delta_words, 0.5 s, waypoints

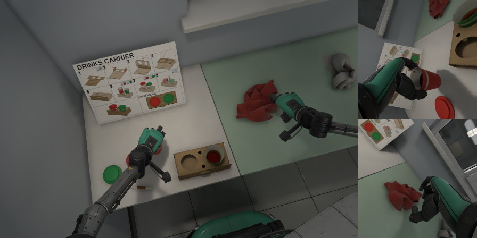R 334 863 435, 3 96 29, -47 -24 85, 31, tips 16 15 107, 16 78 108, 6 43 74, -10 40 66, -21 39 60. L -149 889 317, -27 93 26, -53 9 -84, 65, tips 15 -7 125, 24 -87 126, 6 -88 125, -10 -43 56, -22 -42 51. Base. Camera 1035, -5 90 42, 100 5 0

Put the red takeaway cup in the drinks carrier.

R right 0 close 1t500500500i500500500m500500500r500500500l500500500 L right 97 up 1 near 38 cw 10 close 15t500489500i500506500m500506500r500501500l500500500 B500500500
